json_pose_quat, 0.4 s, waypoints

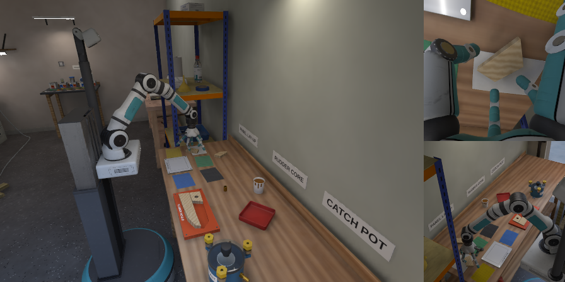R 523 304 55, 1 0 -100, 61 79 1, 78, tips 0 -47 147, 111 -36 131, 27 38 147, -27 38 147, -112 -36 129. Base. Camera 325 -1250 780, 20 89 -40, 98 -22 -1
{"arm": {"position": [0.523, 0.304, 0.055], "rotation": [0.004, 0.325, 0.946, 0.002], "gripper": 0.078, "thumb": [0.000, -0.047, 0.147], "index": [0.111, -0.036, 0.131], "middle": [0.027, 0.038, 0.147], "ring": [-0.027, 0.038, 0.147], "little": [-0.112, -0.036, 0.129]}, "base": [0.000, 0.000, 0.000]}

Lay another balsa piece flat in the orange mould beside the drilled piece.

{"arm": {"position": [0.526, 0.326, 0.049], "rotation": [0.000, 0.317, 0.948, 0.004], "thumb": [0.000, -0.048, 0.147], "index": [0.113, -0.037, 0.130], "ring": [-0.028, 0.038, 0.147]}}
